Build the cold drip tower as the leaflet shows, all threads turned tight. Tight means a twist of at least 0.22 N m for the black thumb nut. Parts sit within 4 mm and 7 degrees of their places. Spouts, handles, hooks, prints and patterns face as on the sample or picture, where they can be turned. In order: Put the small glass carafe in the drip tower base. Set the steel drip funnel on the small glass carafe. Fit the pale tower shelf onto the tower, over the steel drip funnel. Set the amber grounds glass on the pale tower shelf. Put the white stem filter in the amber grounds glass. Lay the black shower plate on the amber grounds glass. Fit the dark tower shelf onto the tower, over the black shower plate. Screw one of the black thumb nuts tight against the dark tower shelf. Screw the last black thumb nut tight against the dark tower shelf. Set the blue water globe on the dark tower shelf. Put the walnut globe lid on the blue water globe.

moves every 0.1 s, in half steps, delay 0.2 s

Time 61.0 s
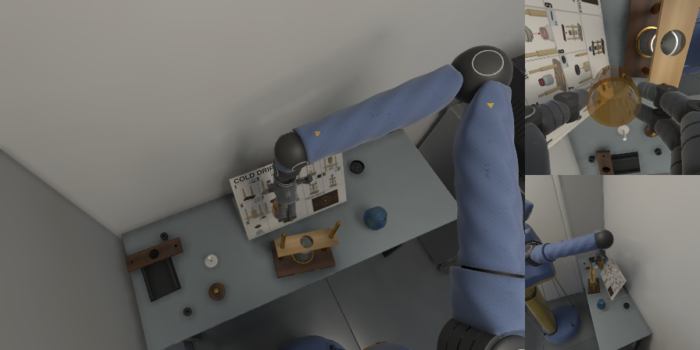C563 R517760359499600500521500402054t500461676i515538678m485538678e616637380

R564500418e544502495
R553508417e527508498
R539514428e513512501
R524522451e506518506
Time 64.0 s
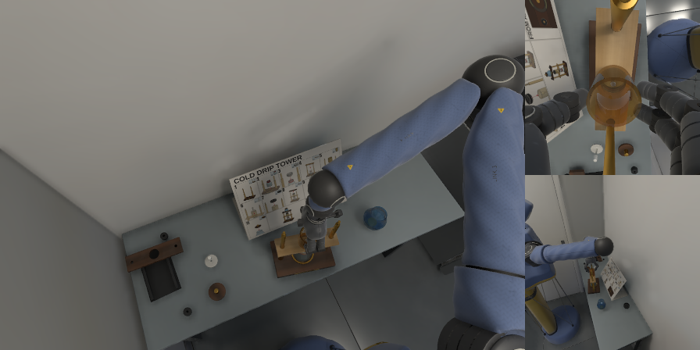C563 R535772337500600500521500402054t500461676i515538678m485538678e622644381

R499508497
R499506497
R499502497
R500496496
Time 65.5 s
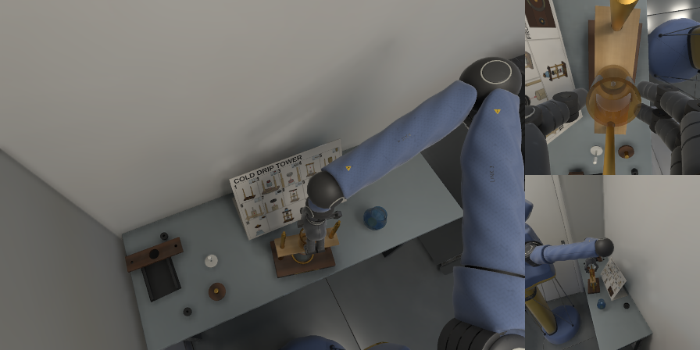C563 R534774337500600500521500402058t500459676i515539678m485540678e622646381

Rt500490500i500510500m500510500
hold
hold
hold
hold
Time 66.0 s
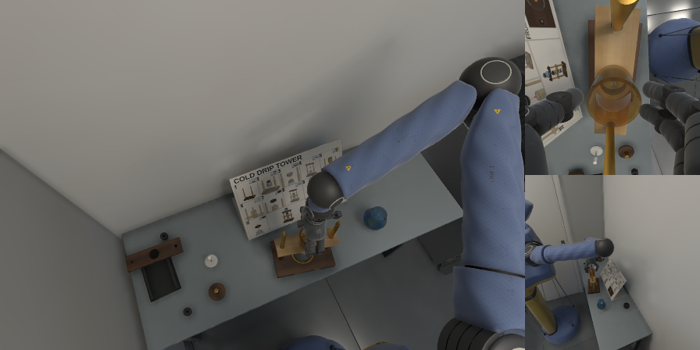C563 R534774337500600500521500402076t500450677i515548678m485548678e622646381

hold
R499474497t500509500i500491500m500491500
R498448496t500512500i500488500m500488500
R492424495t500512500i500488500m500488500
R484414492t500512500i500488500m500488500e510444480
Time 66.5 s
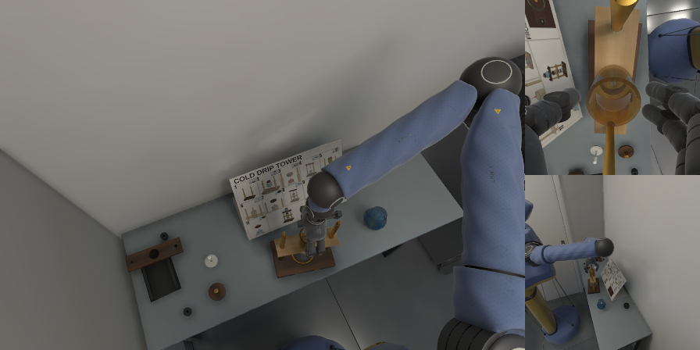C563 R535772337500600500521500402075t500451677i515548678m485548678e623645381

R463418488t500512500i500488500m500488500
R440430483t500512500i500488500m500488500
R417446478t500502500i500498500m500498500
R401460477t500506499i500495499m500495499e409466494
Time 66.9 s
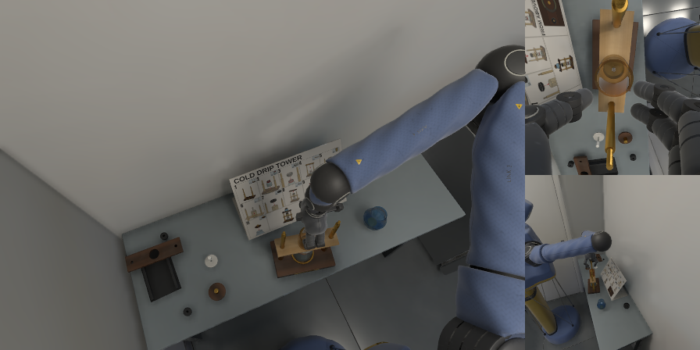C563 R529754335499600501521501402040t500469677i515531678m485531678e619631377

R393478475t500501500i500499500m500499500e396478496
R393494475t500506499i500495499m500495499e392494495
R395512476t500501500i500498500m500498500e395508497
R397528479t500503500i500498500e395520497
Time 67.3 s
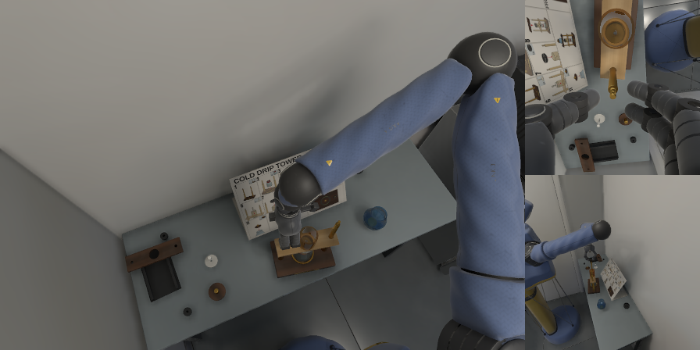C563 R508747331500600500520500402030t500474676i515526678m485526678e595625376

R400542482t500506498i500495499m500496499e398532497
R403548485t500501500i500499500m500499500e402538494
R402552490t500497501i500501501m500500501e406542492
R403552493i500502501e409542490
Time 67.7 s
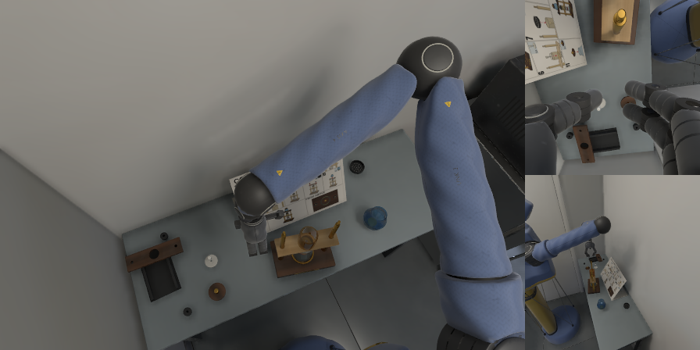C563 R485754328501600500521500402021t500479675i515522677m485523677e571630374

R402552497
R402550502
R404556503
R409560506
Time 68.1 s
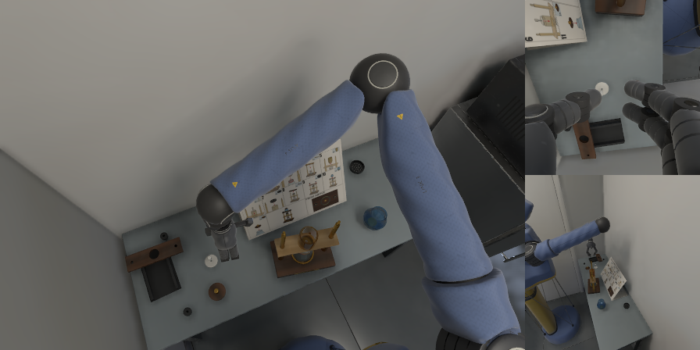C563 R467764327501600500520500402026t500475677i515524678m485524678e555636372

R425570507e433556483
R446582506e446558487
R467596503e458570495
R483604501e469576500
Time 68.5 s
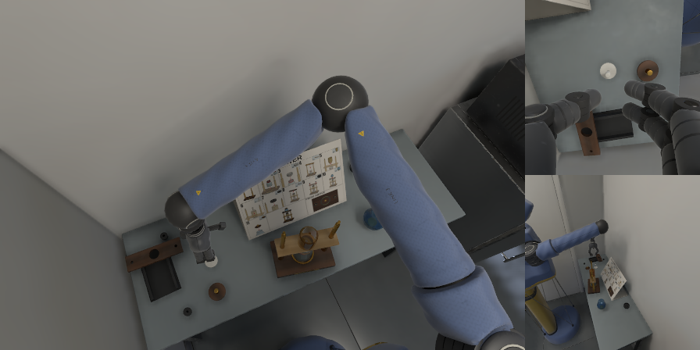C563 R447777328501600500520499402027t500475677i515524678m485524678e537646367

R494608501e479582503
R500606500e481576500
R503586499
R503562499
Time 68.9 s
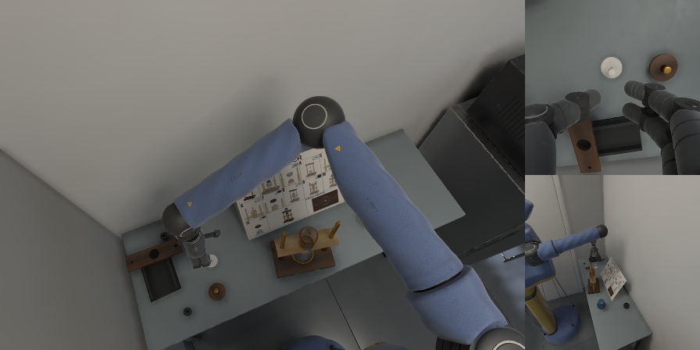C563 R442802329501600500521499402027t500475677i515524678m485524678e528665366

R501532498
R502510497
hold
hold
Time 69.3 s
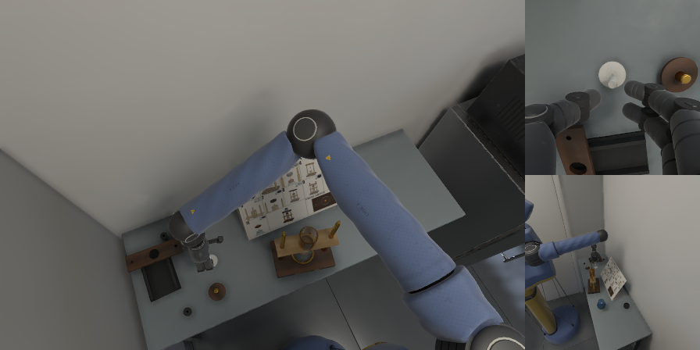C563 R442814329500600500521500402027t500475677i515524678m485524678e527671366

hold
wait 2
R501498498
hold
hold
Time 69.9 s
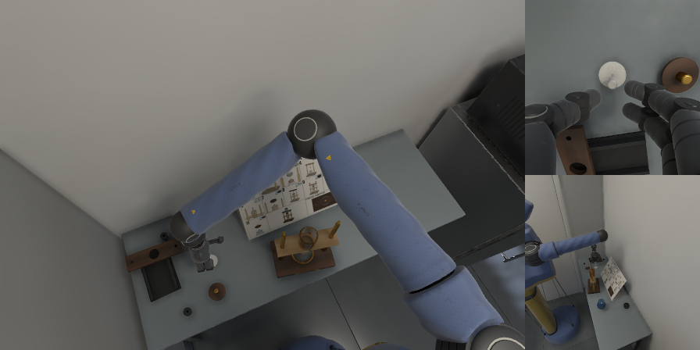C563 R442814329500600500521500402027t500475677i515524678m485524678e527671366

R499498497
hold
R499504497
R499516497
R499526497
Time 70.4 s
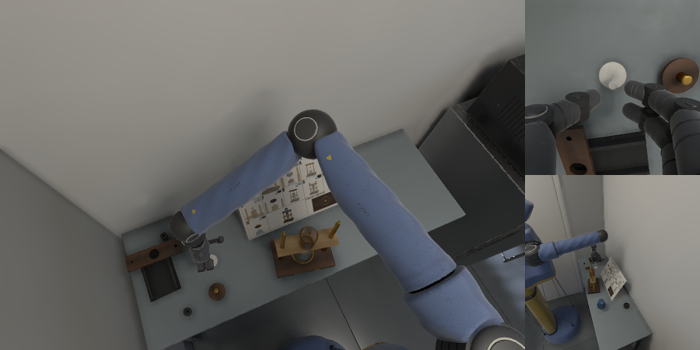C563 R442814329500600500521500402027t500475677i515524678m485524678e527671366

R499532497501498498500
R499528497
R498520496500500500500
R498512496
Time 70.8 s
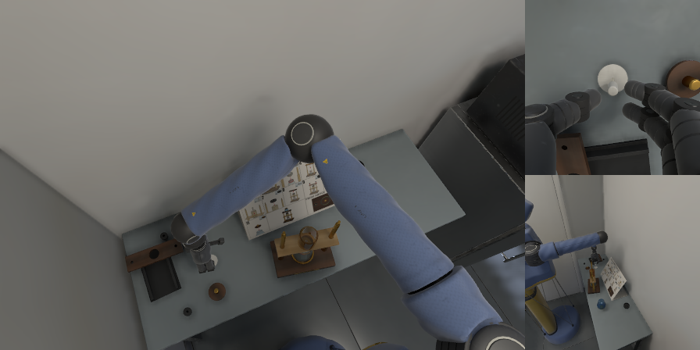C563 R442821329501600500521500402027t500475677i515524678m485524678e526676365

hold
hold
hold
Rt500505500i500495500m500494500
hold
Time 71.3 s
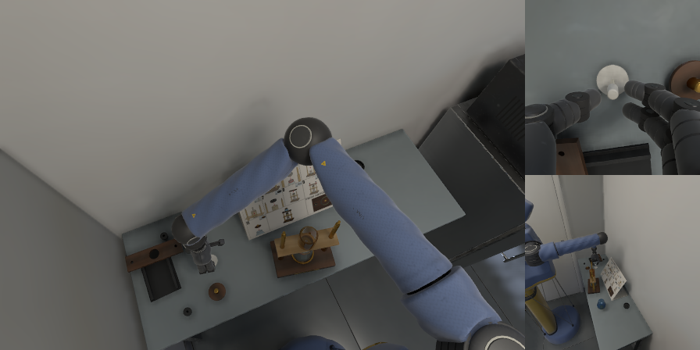C563 R442822329500600500521500402027t500475677i515524678m485524678e525678365

Rt500505500i500495500m500494500
Rt500505500i500495500m500494500
Rt500505500i500495500m500494500
Rt500505500i500495500m500494500
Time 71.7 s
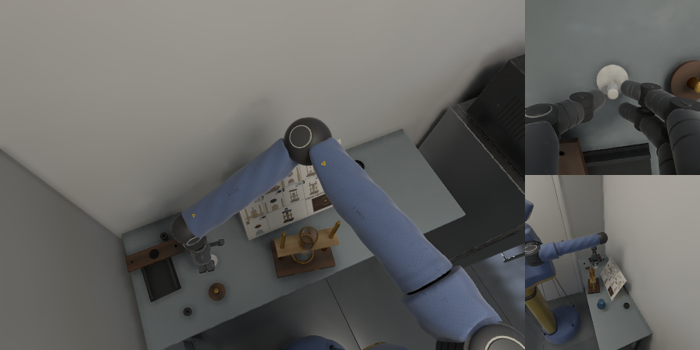C563 R442822329500600500521500402015t500481677i515518678m485517678e525678365

Rt500505500i500494500m500494500
Rt500501500i500499500m500494500
Rt500502499i500498499m500499499
Rt500505498i500496498m500498498
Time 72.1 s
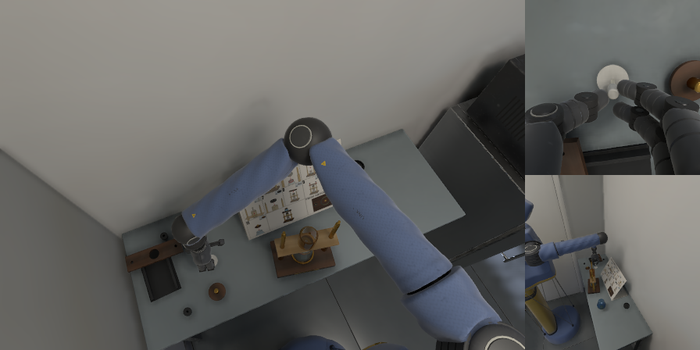C563 R442822329500600500521500402005t500484677i515515679m485510679e525678365

Rt500507497i500494497m500498498
hold
Ri500493498
Rm500499500
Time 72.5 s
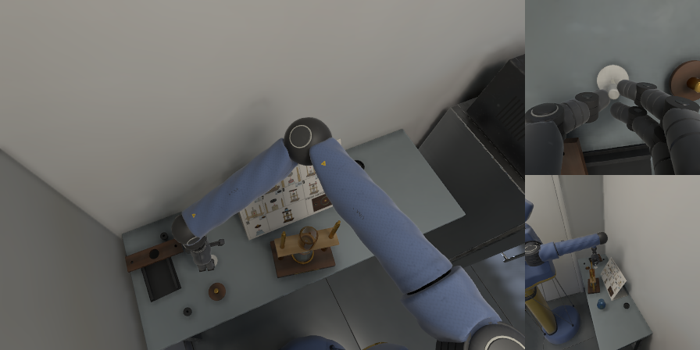C563 R442822329500600500521500402003t500486676i515515678m485508677e525678365

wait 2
R501482498
R501460498
R499434497e508454503
R500414496e511440502
